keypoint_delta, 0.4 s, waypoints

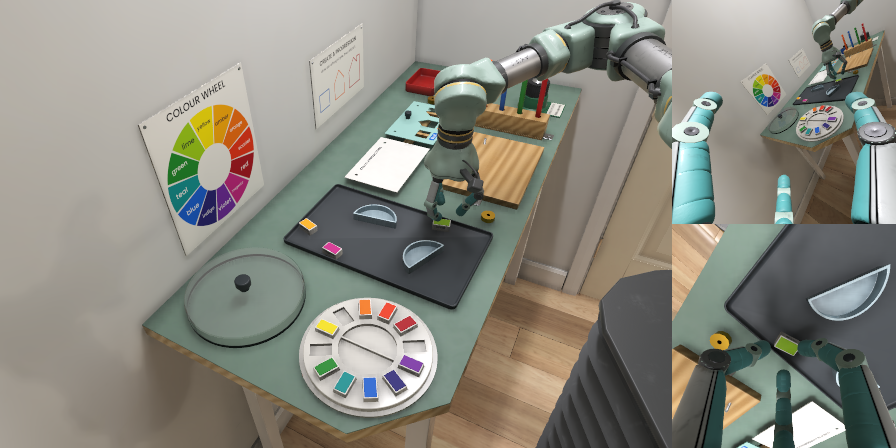R 180 603 727, 0 100 0, -96 0 27, 37, tips 0 -26 147, 23 13 146, -23 13 146. L 51 409 123, -23 7 97, 97 4 23, 142, tips 0 82 147, 71 -41 147, -71 -41 147. Base. Camera 1460, -4 66 75, 100 6 0

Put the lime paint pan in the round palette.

R500530499489501503512501497t500507498i493496498m507496498 L500500500500500500500500500 B500500500
